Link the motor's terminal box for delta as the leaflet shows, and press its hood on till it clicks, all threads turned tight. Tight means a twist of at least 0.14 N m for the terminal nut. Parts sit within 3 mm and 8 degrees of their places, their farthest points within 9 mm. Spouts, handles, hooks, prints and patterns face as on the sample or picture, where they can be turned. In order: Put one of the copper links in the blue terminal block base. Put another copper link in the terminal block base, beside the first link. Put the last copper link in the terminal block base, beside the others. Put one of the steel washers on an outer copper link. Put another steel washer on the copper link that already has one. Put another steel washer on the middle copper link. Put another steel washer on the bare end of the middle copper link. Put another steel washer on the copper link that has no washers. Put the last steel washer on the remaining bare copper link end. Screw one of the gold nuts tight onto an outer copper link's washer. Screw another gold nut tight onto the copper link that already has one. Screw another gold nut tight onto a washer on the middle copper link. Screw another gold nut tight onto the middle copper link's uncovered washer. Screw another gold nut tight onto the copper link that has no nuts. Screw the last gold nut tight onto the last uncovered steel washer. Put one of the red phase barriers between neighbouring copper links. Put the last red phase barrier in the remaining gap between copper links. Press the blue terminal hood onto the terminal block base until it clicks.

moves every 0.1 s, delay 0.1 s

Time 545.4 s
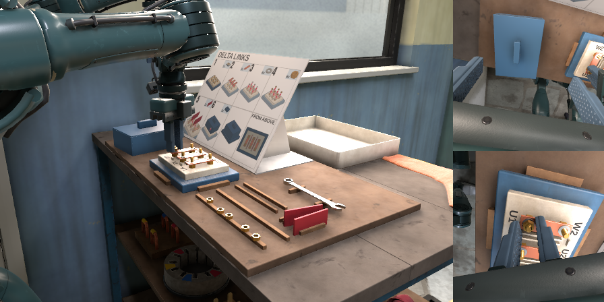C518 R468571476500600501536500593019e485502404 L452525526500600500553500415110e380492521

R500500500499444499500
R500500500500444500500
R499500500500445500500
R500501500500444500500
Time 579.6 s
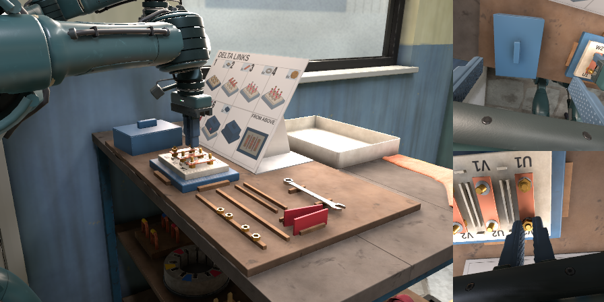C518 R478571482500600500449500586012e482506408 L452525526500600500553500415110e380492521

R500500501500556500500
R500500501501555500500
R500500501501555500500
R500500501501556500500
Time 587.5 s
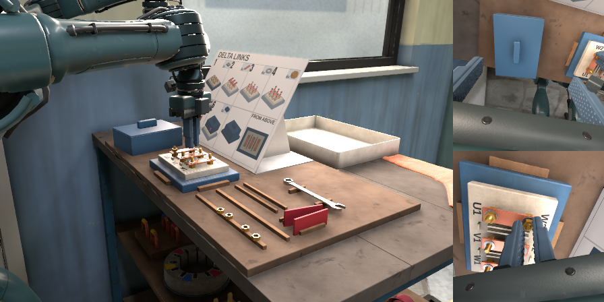C518 R478571482500600499563500578012e481505408 L452525526500600500553500415110e380492521

R500500502501555499500
R500500502501555499500
R501500502501555499500
R501500502501556500500
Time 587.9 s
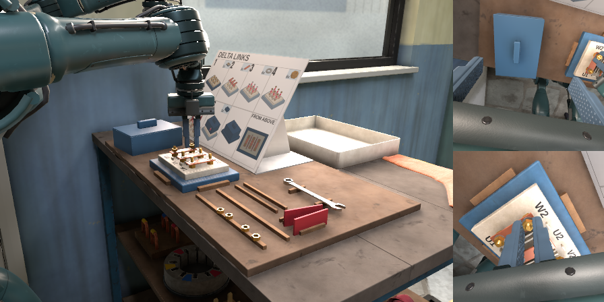C518 R478571482500600499600500500012e481504408 L452525526500600500553500415110e380492521

R501500502502556499500
R501500502501556499500
R501500502501556500500
R502500502501556500500e498494501
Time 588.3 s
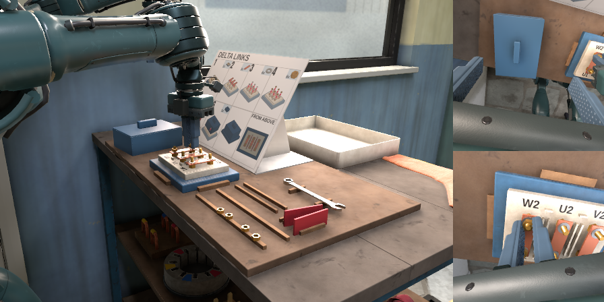C518 R477571482500600500569500427012e481503408 L452525526500600500553500415110e380492521

R502500502501556499500
R502500502501556499500
R502500502501556499500
R502500502501556499500
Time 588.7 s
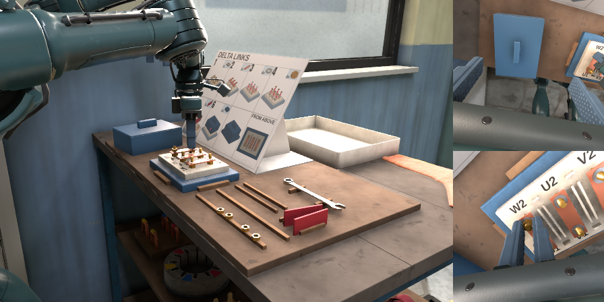C518 R477571482500600500496500400012e480501409 L452525526500600500553500415110e380492521

R502500501501556499500
R502500501501555499500
R502500501501553499500
R502500501501545499500
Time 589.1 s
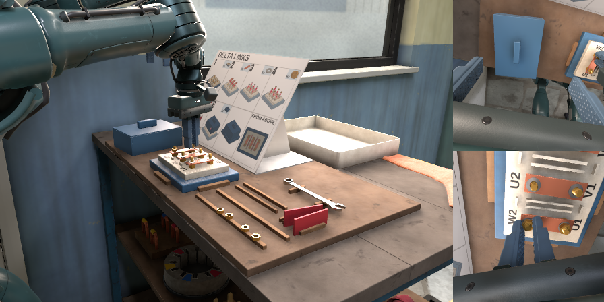C518 R477571482500600500432500427012e479500409 L452525526500600500553500415110e380492521

R502500501501533499510
R502500500501517499507
R501500500501506500500
R500500500500501500500
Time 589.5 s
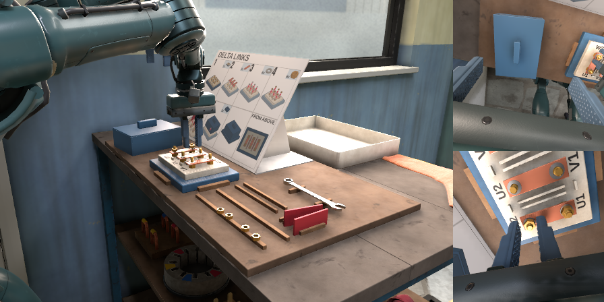C518 R478571482500600501409501459019e479498409 L452525526500600500553500415110e380492521

R500500500500498500500
R499500500500488500500
R500500500500477500500
R500501499499462500500
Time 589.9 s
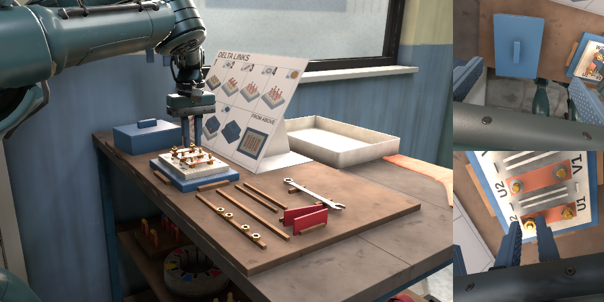C518 R478571483500600501417501445019e479499409 L452525526500600500553500415110e380492521

R500501500499451500500
R500500500500446500500
R500500500500445499500
R500500500500445499500
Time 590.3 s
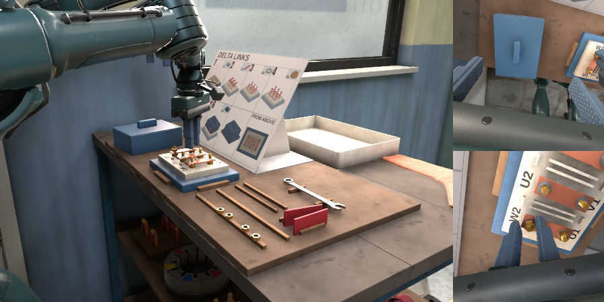C518 R478571482500600501476501403019e480501408 L452525526500600500553500415110e380492521

R499500500499444500500
R500500500499444500500
R500500500500445500500
R500500500500445500500
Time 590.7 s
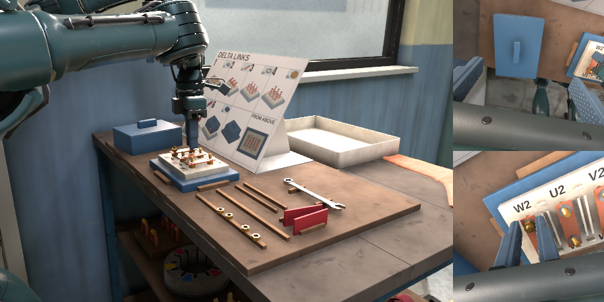C518 R478571482500600500553500416019e481503408 L452525526500600500553500415110e380492521

R500500500500444500500
R500500500500444500500
R500500500500444499500
R500500500499445499500
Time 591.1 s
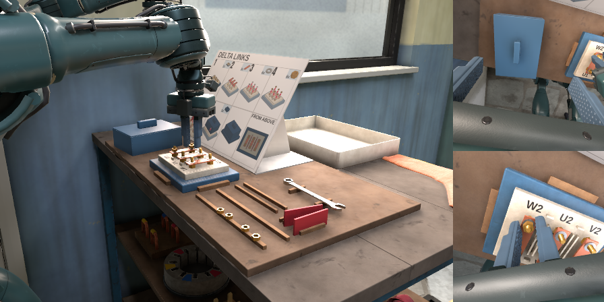C518 R478571482500600501598500480019e481504408 L452525526500600500553500415110e380492521

R500500500499445500500
R500500500499444500500
R500500500500445500500
R500500500500444500500
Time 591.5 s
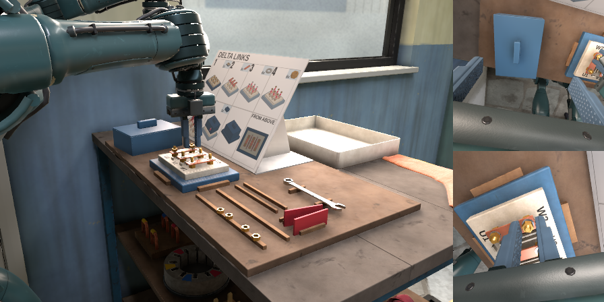C518 R478571482501600500582500557019e481505408 L452525526500600500553500415110e380492521

R500500500500444500500
R500500500499445500500e499499500
R500501500499445500500
R500500500500445500500
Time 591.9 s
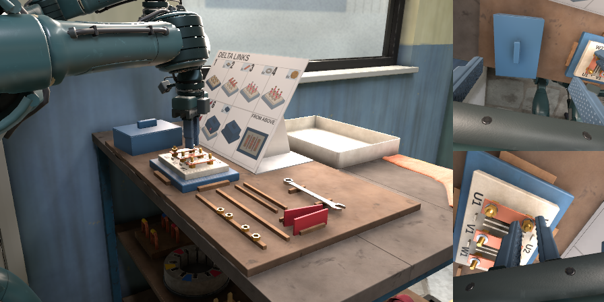C518 R478571482500600500516500599019e481506408 L452525526500600500553500415110e380492521

R500500500500444500500
R500500500500445500500
R500500500499447500500
R500500500500455499500
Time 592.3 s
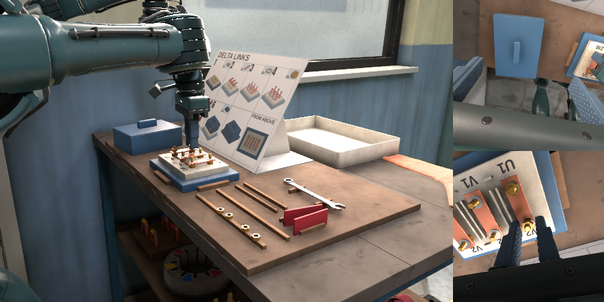C518 R478571482500600500440500580019e482507408 L452525526500600500553500415110e380492521

R500500500500468499500
R500500500500483500500
hold
R500500500500499500500
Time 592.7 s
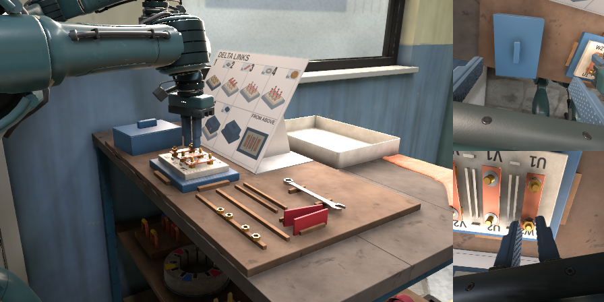C518 R478571482501600501419500559019e482507407 L452525526500600500553500415110e380492521

R500500500500500500489
hold
hold
hold
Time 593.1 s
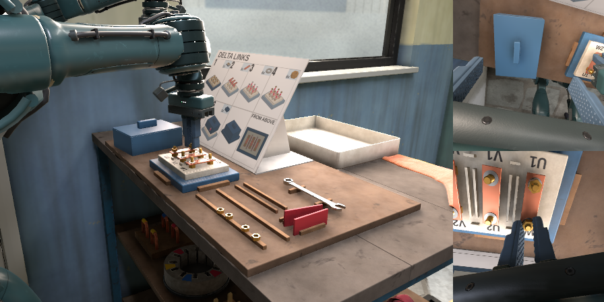C518 R478571482500600501419500559013e482507407 L452525526500600500553500415110e380492521

hold
R500500500500500500495
R500500500500500500504
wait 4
R500500500500511500500
R500500500500524500500
R500500500500539500500
R500500500500549500500
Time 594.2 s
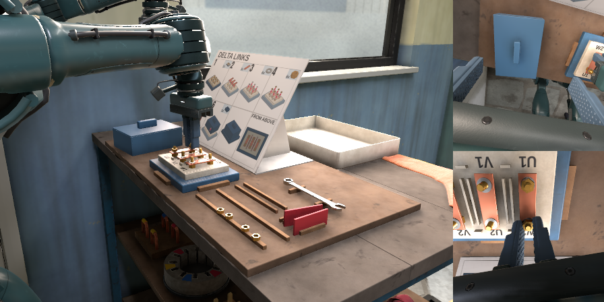C518 R478571482501600500441500581013e482507408 L452525526500600500553500415110e380492521

R500500500501554500500
R500500501501555500500
R500500501501556500500
R500500501501556500500
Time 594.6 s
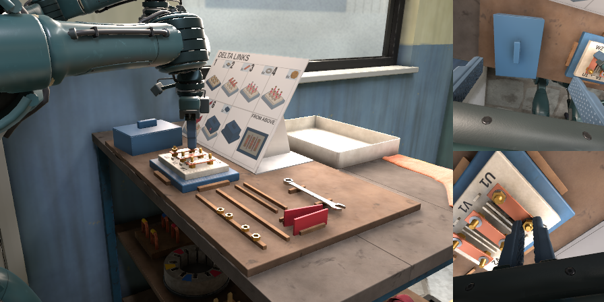C518 R478571482501600500517500599013e481506408 L452525526500600500553500415110e380492521

R500500501501556500500
R500500502502556500500e500495500
R500500502502556500500
R500500502502555500500
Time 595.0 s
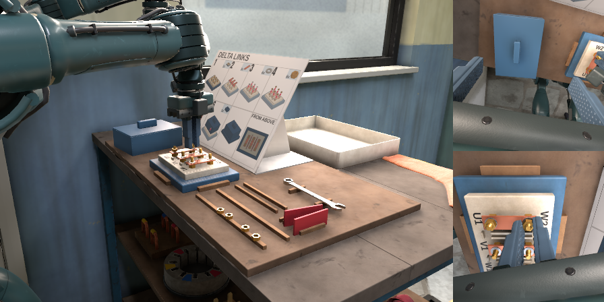C518 R478571482500600499577500564013e481505408 L452525526500600500553500415110e380492521

R500500502501555500500
R500500502501555500500
R501500502501556499500
R501500502501555499500
